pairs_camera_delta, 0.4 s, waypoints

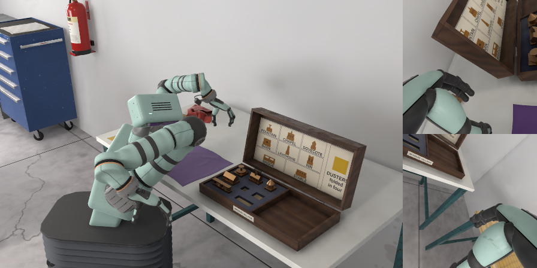R -141 245 1271, 2 90 44, 99 2 -10, 81, tips 13 -10 103, 18 89 104, 3 90 105. L 88 -43 1879, 3 91 42, -100 0 6, 48, tips 13 -9 105, 18 -69 105, 3 -69 105. Base. Camera 953, -3 -90 -43

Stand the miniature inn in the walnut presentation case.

R: position x=+0 y=+0 z=+0 | L: position x=+60 y=-31 z=+83 rotation rx=+0.5 ry=+0.8 rz=+0.5 grip=+3 thumb thumb_x=+0 thumb_y=+2 thumb_z=+0 index index_x=+0 index_y=-1 index_z=+0 middle middle_x=+0 middle_y=-1 middle_z=+0 | base forward=+0 left=+0 turn_left=+0.0
